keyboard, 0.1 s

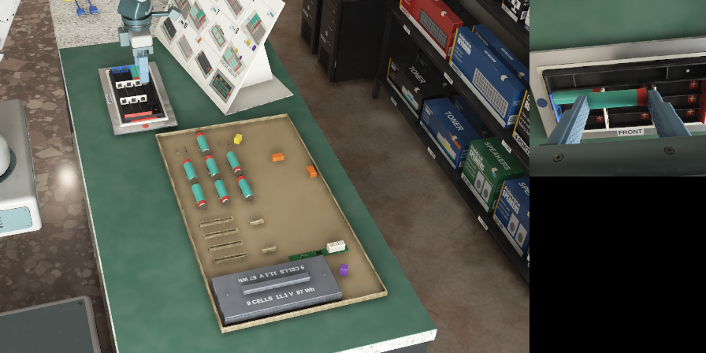R -258 1031 1580, 1 100 1, 29 0 -96, 64. Base. Camera 1105, 2 65 76, 100 -4 0

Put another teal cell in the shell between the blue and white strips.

> a12 f2 w11 x10
